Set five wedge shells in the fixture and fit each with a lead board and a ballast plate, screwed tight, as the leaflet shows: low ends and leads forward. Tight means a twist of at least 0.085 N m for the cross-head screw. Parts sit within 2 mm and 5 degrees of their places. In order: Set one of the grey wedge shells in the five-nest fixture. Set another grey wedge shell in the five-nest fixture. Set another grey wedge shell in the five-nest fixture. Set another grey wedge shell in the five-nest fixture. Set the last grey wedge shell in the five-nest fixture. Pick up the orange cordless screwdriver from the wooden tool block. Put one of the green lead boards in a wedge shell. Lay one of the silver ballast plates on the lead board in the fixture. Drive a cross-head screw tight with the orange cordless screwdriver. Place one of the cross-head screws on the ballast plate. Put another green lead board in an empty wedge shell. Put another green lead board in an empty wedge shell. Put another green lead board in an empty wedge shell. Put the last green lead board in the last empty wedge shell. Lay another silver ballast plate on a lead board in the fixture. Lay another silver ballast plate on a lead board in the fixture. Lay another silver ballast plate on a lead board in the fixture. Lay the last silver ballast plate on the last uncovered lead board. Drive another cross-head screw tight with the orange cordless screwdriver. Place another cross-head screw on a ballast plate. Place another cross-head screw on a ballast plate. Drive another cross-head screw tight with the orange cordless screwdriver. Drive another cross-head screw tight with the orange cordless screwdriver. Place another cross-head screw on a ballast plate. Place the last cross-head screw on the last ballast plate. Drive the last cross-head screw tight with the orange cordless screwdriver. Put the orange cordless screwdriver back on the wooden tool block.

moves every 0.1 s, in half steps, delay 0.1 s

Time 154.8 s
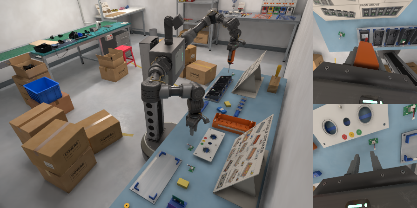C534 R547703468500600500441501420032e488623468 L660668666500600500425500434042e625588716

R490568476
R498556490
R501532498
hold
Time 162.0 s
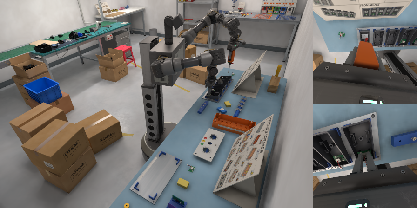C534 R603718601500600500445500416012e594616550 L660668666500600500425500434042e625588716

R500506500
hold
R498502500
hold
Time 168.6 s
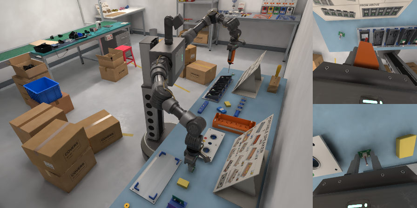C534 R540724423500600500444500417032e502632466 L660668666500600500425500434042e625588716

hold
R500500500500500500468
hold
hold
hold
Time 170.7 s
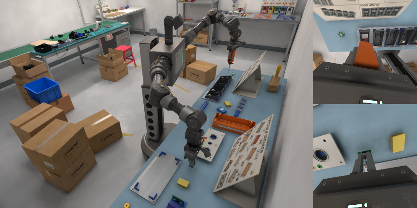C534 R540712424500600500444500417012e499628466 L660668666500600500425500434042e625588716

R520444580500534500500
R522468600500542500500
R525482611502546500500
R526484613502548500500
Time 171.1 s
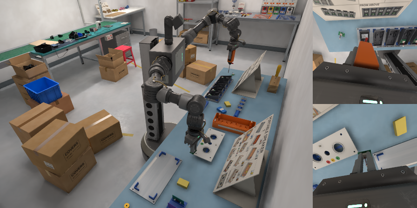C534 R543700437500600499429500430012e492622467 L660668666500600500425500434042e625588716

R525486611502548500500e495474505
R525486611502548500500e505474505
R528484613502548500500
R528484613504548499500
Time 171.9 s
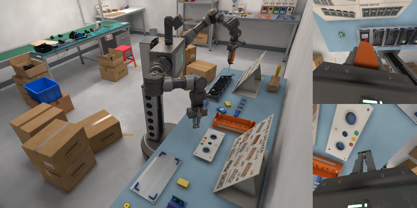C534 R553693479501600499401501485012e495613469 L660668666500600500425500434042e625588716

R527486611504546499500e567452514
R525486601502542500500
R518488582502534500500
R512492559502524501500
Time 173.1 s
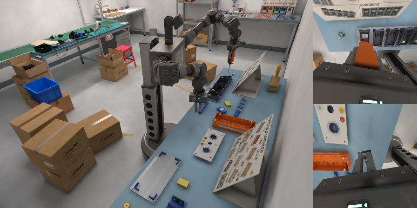C534 R560690507501600500403501526012e513601473 L660668666500600500425500434042e625588716

B500500525
R500498502 L499498504 B500500534
B500500541
R502498502 B500500549
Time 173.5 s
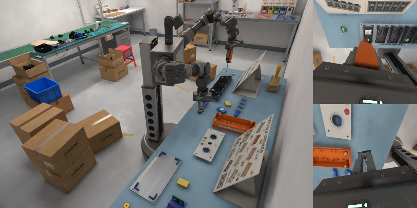C534 R568690511501600500402501519012e523601473 L658668676500600500429500429042e619588723

B500500556
B500500562
L498498502 B500500568
R500500502 B500500573
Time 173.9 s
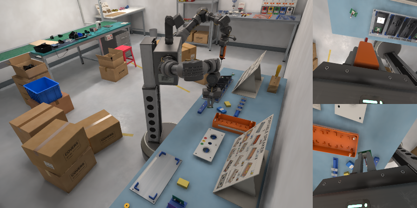C534 R586690521501600500400501504012e547601478 L648668698500600500441500419042e603588739

B500500578
B500500581
B500500586
B500500586
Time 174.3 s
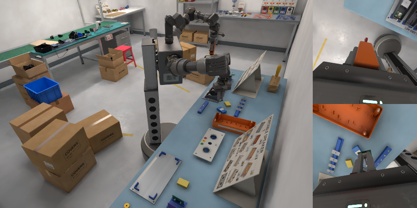C534 R607690541501600500402501482012e580601490 L629668727500600500460500408042e576588757

B500500586
L498496499 B500500588
B500500586
B500500585
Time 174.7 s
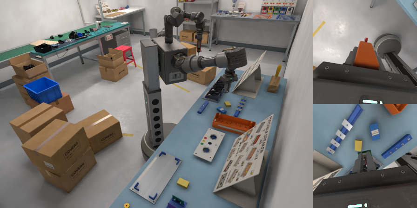C534 R626690568500600500409501458012e612601511 L601668754500600500484500401042e542588770

B500500582
B500500580
B500500575
B500500571
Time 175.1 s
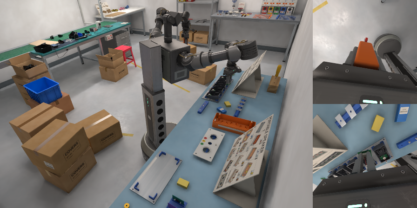C534 R637690597500600500422501438012e636601539 L569668772500600500508500400042e508588773

B500500564
B500500557
R500500497 B500500551
L503496497 B500500544
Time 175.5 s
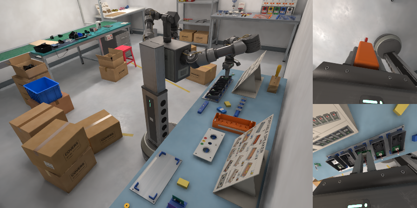C534 R640690621500600500435501424012e651601564 L540668780500600500526500404042e480588770

R500500497 B500500535
R500500497 B500500527
B500500519
R501500497 L502498499 B500500510
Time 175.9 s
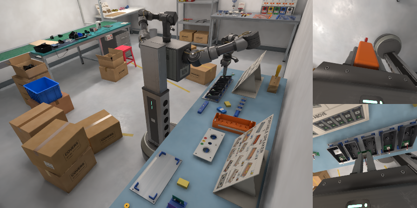C534 R640690635500600501443501418012e657601580 L524668783500600500537500407042e465588766

R501500497 L503498498
hold
R501500497
hold
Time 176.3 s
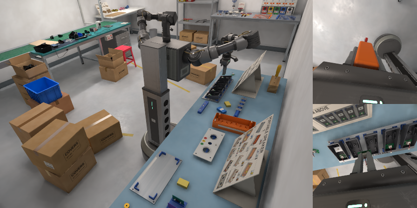C534 R640690638500600501445501417012e658601582 L521668783500600500539500408042e463588766

hold
hold
R497512518
R496526538
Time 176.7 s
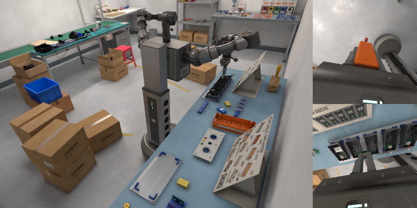C534 R640690637500600501445501417012e658601582 L521668783500600500538500408042e463588766

R493546564
R492558576
R492572569500498500500
R494576551e516556573
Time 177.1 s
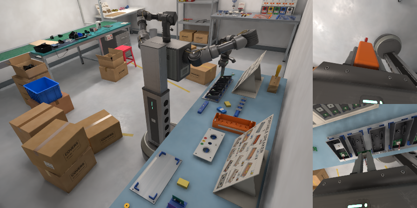C534 R639697648500600500445500417012e660603596 L522668783500600500538500408042e463588766

R497570528e514560545
R499554510
R500532500
R499512498
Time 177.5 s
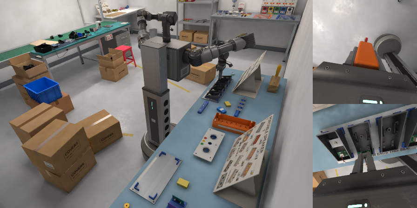C534 R638710655500600500445500416012e662613607 L522668783500600500538500408042e463588766

hold
hold
hold
R500512500
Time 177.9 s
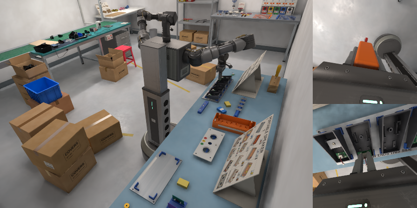C534 R638712655500600500445500416012e663614607 L522668783500600500538500408042e463588766

R500524500
R500530500
R500528500
R500522500
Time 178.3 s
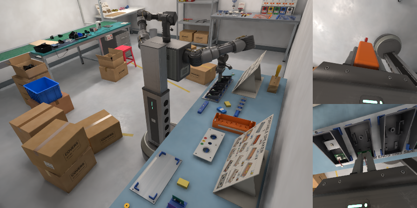C534 R638716655500600500446500416012e663617608 L522668783500600500538500408042e463588766

R499516498e503520501
R499510498e504520495
R499506498e502520499
R502504499498500501500e502512499
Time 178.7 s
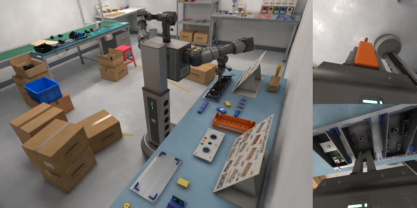C534 R638719655500600500445500416012e664620608 L522668783500600500538500408042e463588766

hold
hold
hold
R499500498
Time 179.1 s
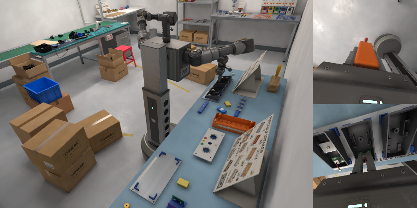C534 R638720655500600500445499416012e664622608 L522668783500600500538500408042e463588765

R499500498500500500514
R499500498500500500509
R500500500
hold
R500488500
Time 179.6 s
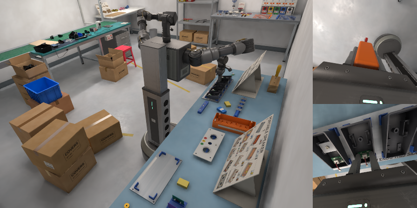C534 R638720655500600499445499416026e664622608 L522668783500600500538500408042e463588765

R499468498
R504438502502500499511
R510414508502502499500
R528414525500508500500
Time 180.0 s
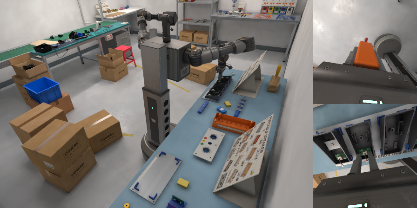C534 R639712655500600500445500416021e664618607 L522668783500600500538500408042e463588765

R555444550500516500500e488460519
R577476572500520500500
R587494582500522500500
R590498583500524500500
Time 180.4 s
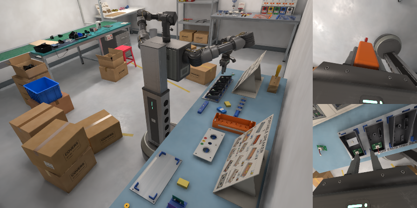C534 R649702665500600500437500422032e662610608 L521668783500600500538500408042e463588766

R590500583499524498500
R589500581501524497500
R590500583501524497500
R590504583502524499500e472514594
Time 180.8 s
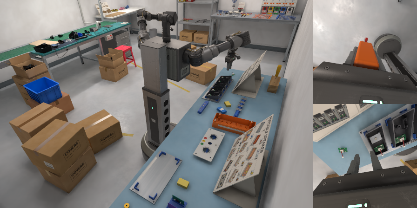C534 R667702681500600500426499433032e660612622 L522668783500600500538500408042e463588766

R586508580502522499500
R573526567501518497500
R549552544501512497500
R526568522
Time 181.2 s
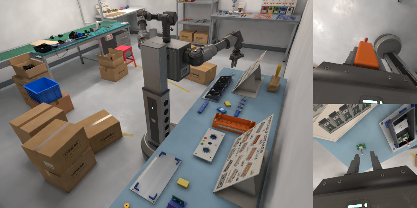C534 R682704695499600500417499444032e653617641 L522668783500600500538500408042e463588765

R511566507
R504546500
R502524499
hold
